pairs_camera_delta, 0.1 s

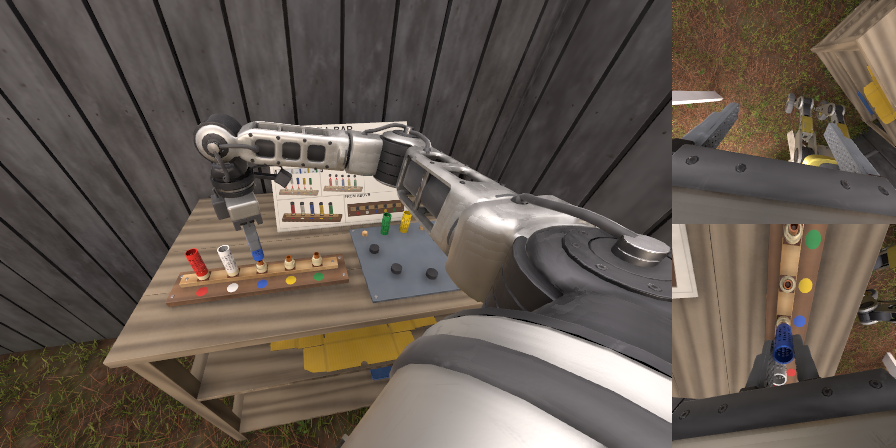R -175 33 471, 0 79 62, 47 54 -69, 23. L -446 153 -6, 0 78 62, 72 -43 54, 110. Base. Head -44 38. Camera 435, 0 -78 -62

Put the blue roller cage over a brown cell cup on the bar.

R: position x=+0 y=+9 z=+7 rotation rx=+0.0 ry=-0.1 rz=+0.0 grip=-3 | L: position x=+0 y=+0 z=+0 | base forward=+0 left=+0 turn_left=+0.0 | head pan=+0.1 tilt=+0.0
